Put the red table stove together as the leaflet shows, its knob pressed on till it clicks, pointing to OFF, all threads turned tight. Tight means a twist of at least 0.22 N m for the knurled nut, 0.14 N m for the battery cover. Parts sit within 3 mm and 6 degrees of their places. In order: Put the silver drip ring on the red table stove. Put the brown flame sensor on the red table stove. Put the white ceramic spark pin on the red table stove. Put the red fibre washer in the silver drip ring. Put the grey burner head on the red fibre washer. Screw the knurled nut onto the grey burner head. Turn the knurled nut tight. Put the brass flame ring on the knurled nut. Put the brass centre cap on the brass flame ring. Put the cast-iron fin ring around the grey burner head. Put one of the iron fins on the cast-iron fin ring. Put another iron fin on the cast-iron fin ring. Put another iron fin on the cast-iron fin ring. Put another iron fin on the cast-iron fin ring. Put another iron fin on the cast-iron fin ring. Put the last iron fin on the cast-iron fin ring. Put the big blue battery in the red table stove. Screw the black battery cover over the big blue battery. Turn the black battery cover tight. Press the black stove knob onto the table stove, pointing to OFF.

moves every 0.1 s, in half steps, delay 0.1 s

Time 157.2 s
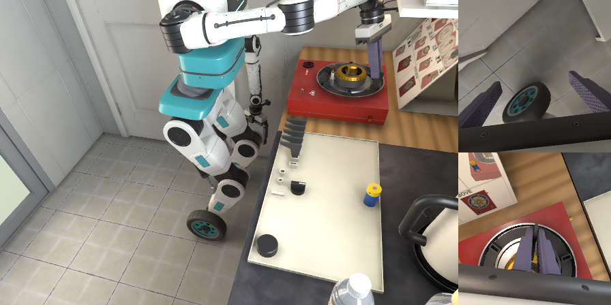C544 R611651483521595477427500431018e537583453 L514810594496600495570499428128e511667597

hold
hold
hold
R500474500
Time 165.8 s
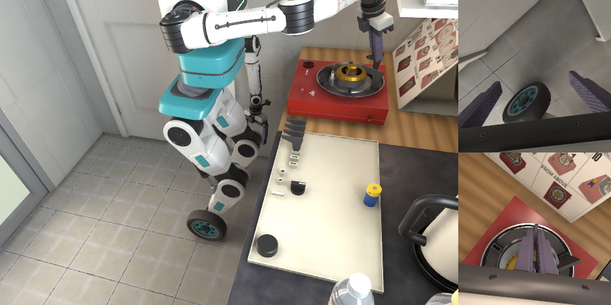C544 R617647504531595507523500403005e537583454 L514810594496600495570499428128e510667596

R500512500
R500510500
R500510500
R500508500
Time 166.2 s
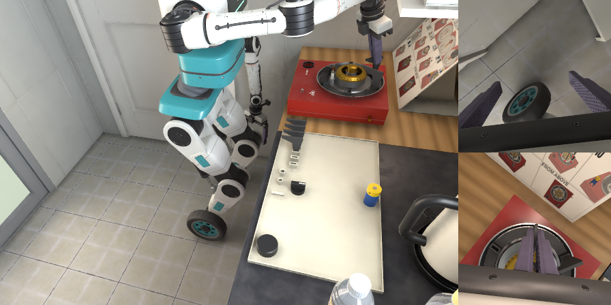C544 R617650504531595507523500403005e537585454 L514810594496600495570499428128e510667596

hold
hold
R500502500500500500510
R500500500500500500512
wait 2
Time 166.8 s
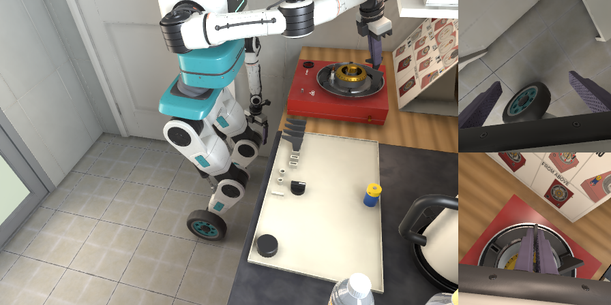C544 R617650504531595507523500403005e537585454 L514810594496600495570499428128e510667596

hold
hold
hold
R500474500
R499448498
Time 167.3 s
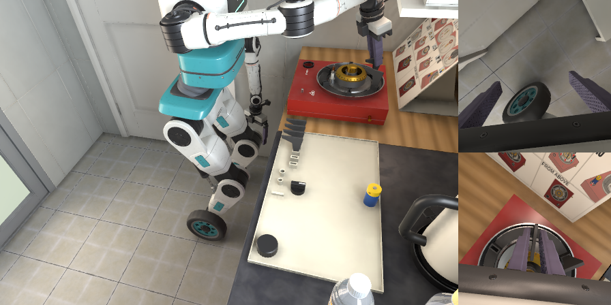C544 R617650504531595507523500403017e537585454 L514810594496600495570499428128e510667596

R493450495501502502500
R484466486499504503500
R463484465498508505500
R440496445499512507500e478476426
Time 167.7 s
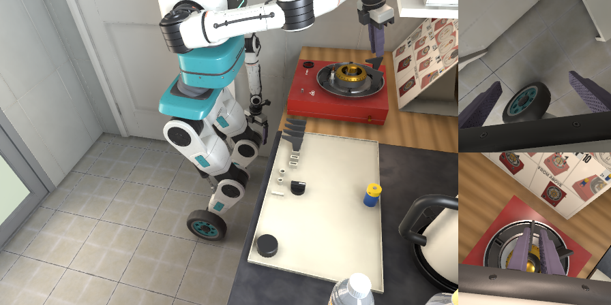C544 R613640500529595506520500402017e535579449 L514810594496600495570499428128e510667596

R425504432500514509500
R419510428499514512500
R416520428499516512500
R419526428499516512500
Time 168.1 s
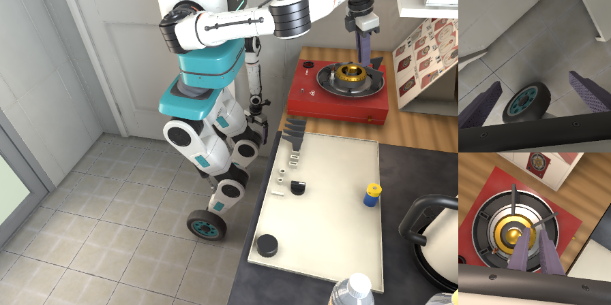C544 R596642485524597502508500400017e528576429 L514810594496600495570499428128e511667597

R419526428499516512500
R417528429500516513500
R417528429500516513500
R419528428499516512500
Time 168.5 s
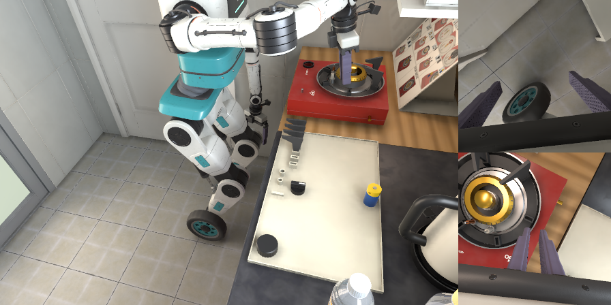C544 R578648469516599500496500400017e517577413 L514810594496600495570499428128e511667597

R419528428501516511500e440506440
R417528429502516513500
R417526429502516513500
R419528430501516511500
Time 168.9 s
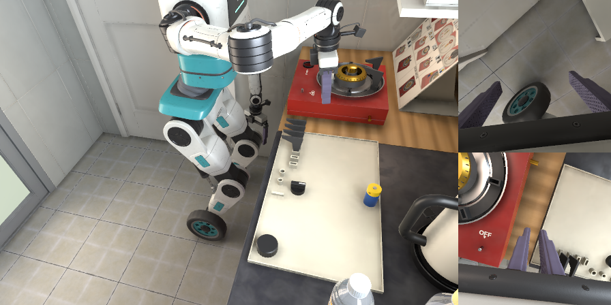C544 R560654453509600499484501401017e502580400 L514810594496600495570499428128e510667597

R420528432501516511500
R424526435501514511500
R436524447501512511500
R455520462502508508500
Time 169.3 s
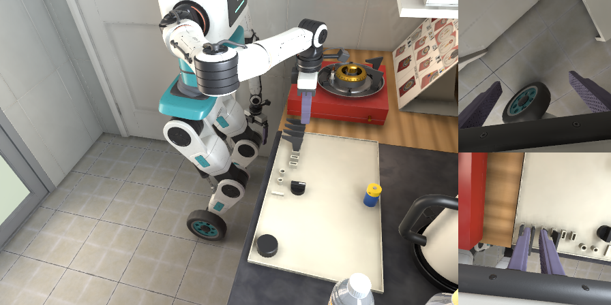C544 R545659440503600500474500403017e489583392 L514810594496600495570499428128e510667597

R478510482500504504500
R493502495
R500500500
R502500499500500500500
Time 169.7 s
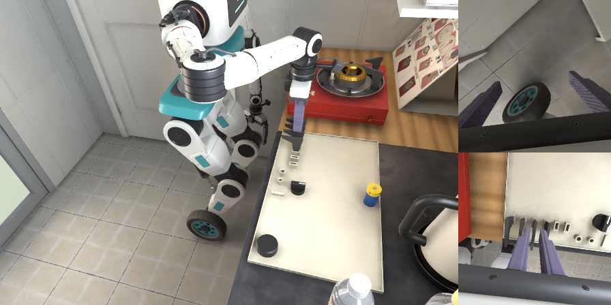C544 R540661437500600500471500404017e482585390 L514810594496600495570499428128e510667597

R502504499
R500520500e503500501
R500536500
R502538499
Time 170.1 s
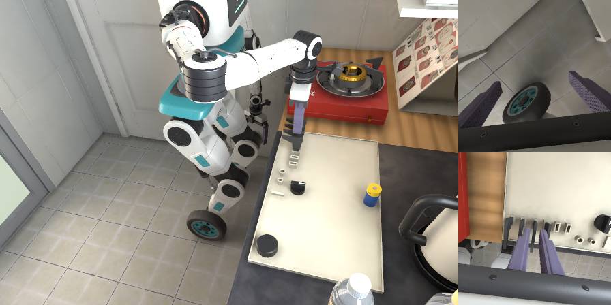C544 R540664437500600500471500404017e482585390 L514810594496600495570499428128e510667597

R500532500
R500518500
hold
hold
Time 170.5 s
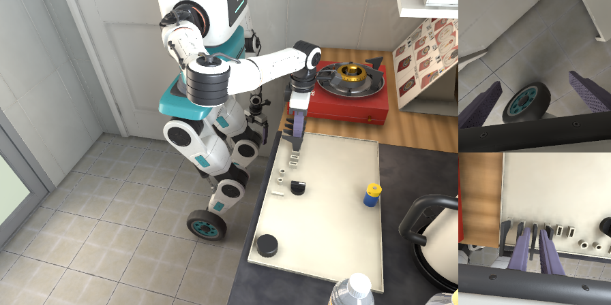C544 R540670437500600500471500404017e483588390 L514810594496600495570499428128e510667597

R500500500500500500483
hold
hold
hold
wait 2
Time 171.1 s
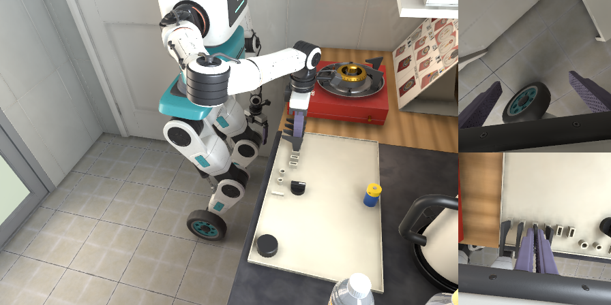C544 R541670437500600500471500404005e483588390 L514810594496600495570499428128e510667597

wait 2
R500488500
R500474500
R501456502
R504440503500504500500
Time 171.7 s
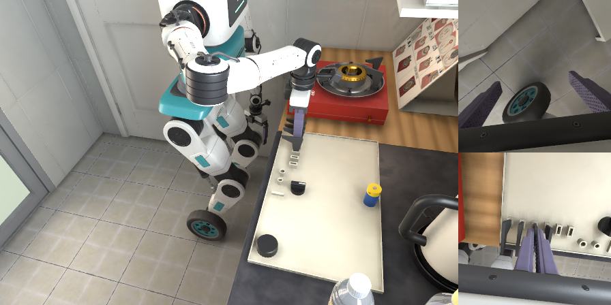C544 R541667437500600500471500404005e483587390 L514810594496600495570499428128e510667597

R511430508500510500500
R521428516500518500500e521464512
R542438535500538500500
R561452553500558500500
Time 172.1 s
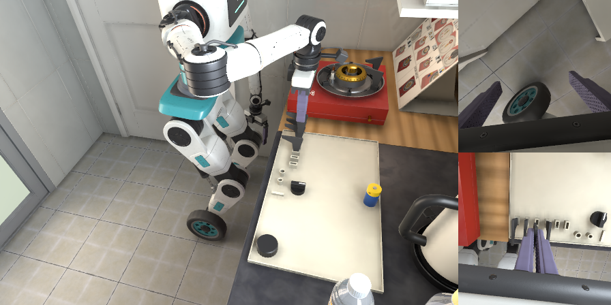C544 R544650440500600500460500408005e488579393 L515810594496600495570499428128e510667597

R574466562500568500500
R579474566500572500500
R579478566502574499500e580472563
R582480567501576497500
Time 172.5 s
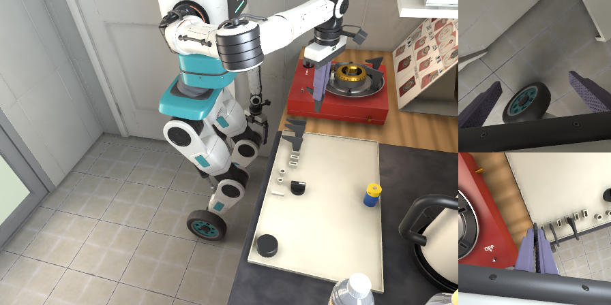C544 R558644452499600500424499436005e503574402 L514810594496600495570499428128e510667597

R581480565499576498500
R581480565501574497500
R578482564500572496500
R571486559499566498500
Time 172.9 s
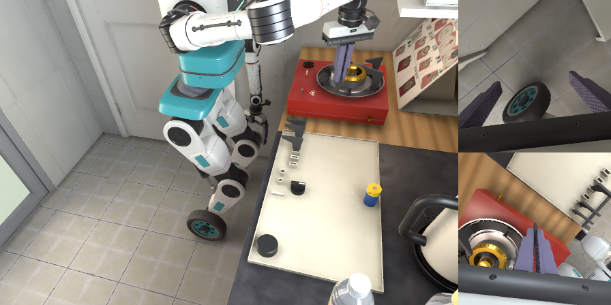C544 R576639467499600500401499488005e519570419 L514810594496600495570499428128e510667597

R554498543499550498500
R535514525501530497500
R518532509501514497500
R505542502
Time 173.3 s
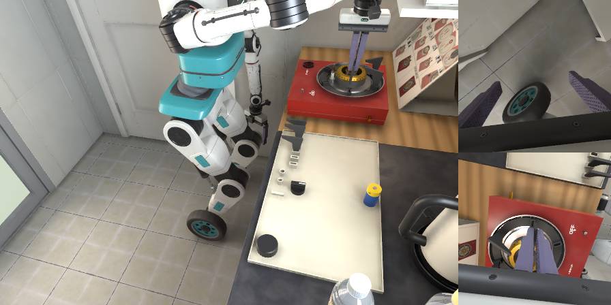C544 R588639477499600500404499526005e528570433 L514810594496600495570499428128e510667597

R500528500
hold
R499500498
hold
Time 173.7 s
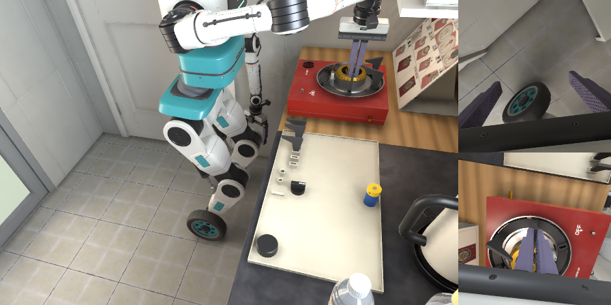C544 R589645477500600500404500528005e528573433 L514810594496600495570499428128e510667597

R500500500
R501504502500502500500
R501508502
R501510502
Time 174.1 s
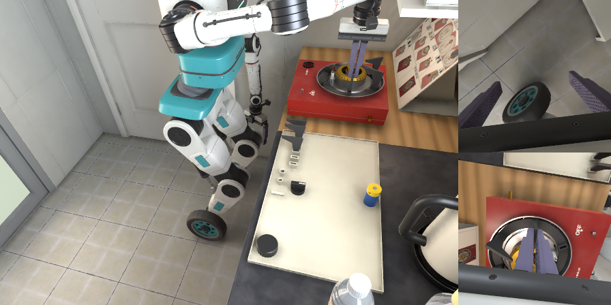C544 R589646477500600500404500529005e529573433 L514810594496600495570499428128e510667597

R501508502
R500508500
R500510500
R500510500
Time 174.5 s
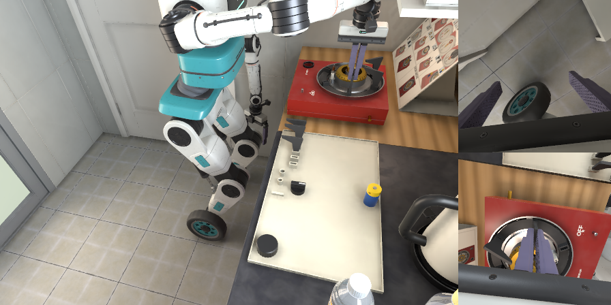C544 R589647477500600500404500529005e529574433 L514810594496600495570499428128e510667597

R500510500
R500512500
R499512498
R499508498
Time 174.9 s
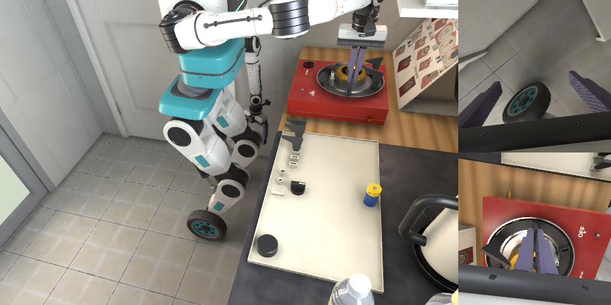C544 R589650477500600500404500529005e529575433 L514810594496600495570499428128e510667597

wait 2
R502504499500500500510
R502502499500500500512
R502500499
hold
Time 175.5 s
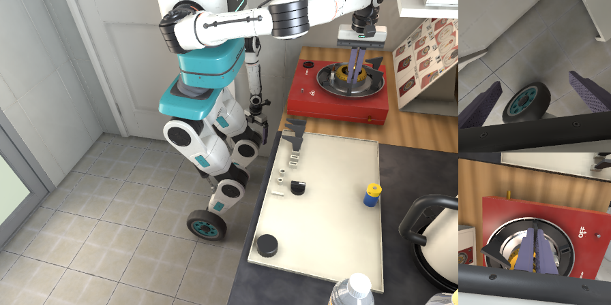C544 R589650477500600500404500529005e529576432 L514810594496600495570499428128e510667597

hold
hold
hold
R500476500e497480504
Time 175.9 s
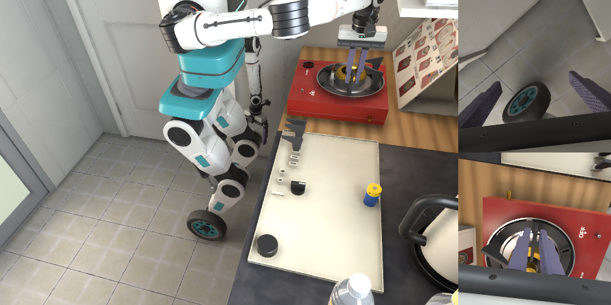C544 R589650477500600500404500529017e529576432 L514810594496600495570499428128e510667597

R497454499500498500500
R488454493500488500500
R476470483500476500500
R461486470500462500500
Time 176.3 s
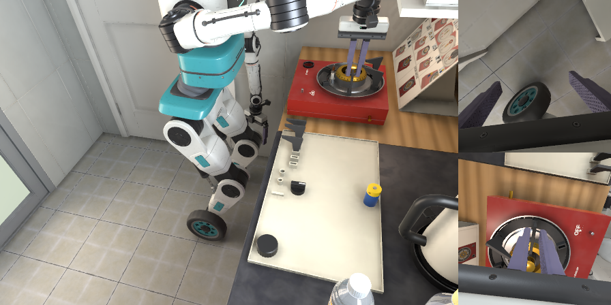C544 R588643477500600500403500525017e527571432 L514810594496600495570499428128e510667596

R445502460500448500500
R434520452500438500500
R428532448499430503500
R425538445499428503500
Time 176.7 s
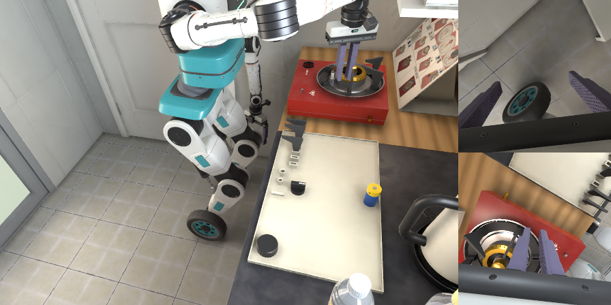C544 R577643468501600500401501487017e519571419 L514810594496600495570499428128e510667596

R425538445499428503500
R425538445499428503500e438520441
R425538445499428503500e434520446
R427538446501430502500e429524450
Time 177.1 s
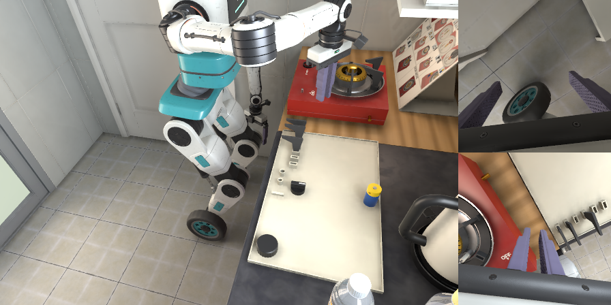C544 R560651456501600500423501436017e506576404 L514810594496600495570499428128e510667596

R431536449501432502500
R445532460498444501500
R460524473498462501500
R480514485499480503500
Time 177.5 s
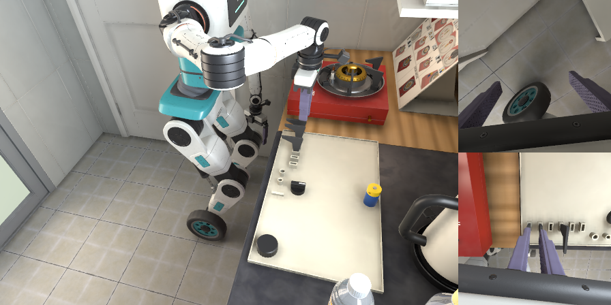C544 R545659445501600500463501407017e491582394 L514810594496600495570499428128e511667597

hold
R500500500
hold
R500502500
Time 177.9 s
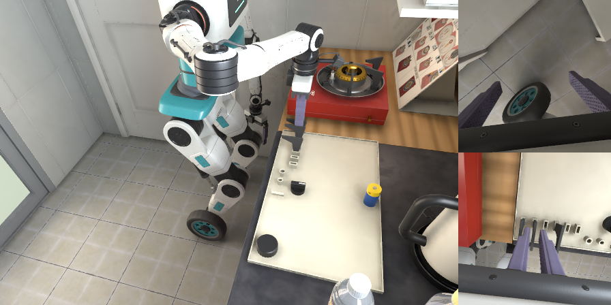C544 R542661443500600500472500404017e488583392 L514810594496600495570499428128e511667597

R502520499
R501538502
R500540500
R500530500
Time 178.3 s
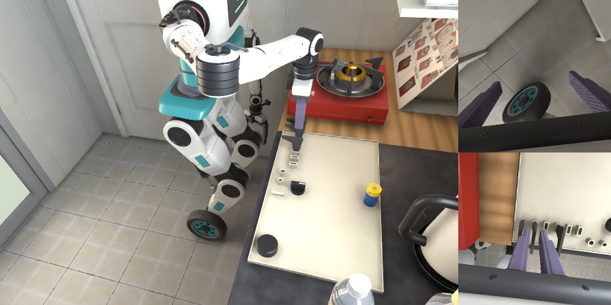C544 R542666443499600500471500404017e490586393 L514810594496600495570499428128e511667597

R500516500
R500506500
hold
R500500500500500500483
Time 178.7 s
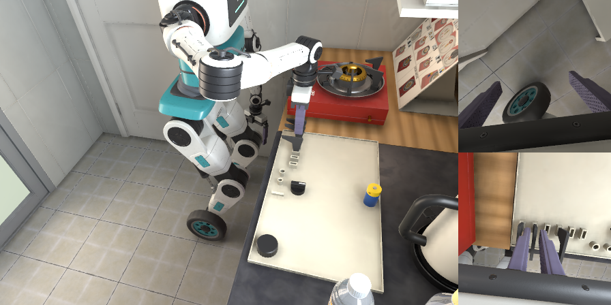C544 R543670443500600500471500404017e490586393 L514810594496600495570499428128e511667597

hold
hold
hold
hold
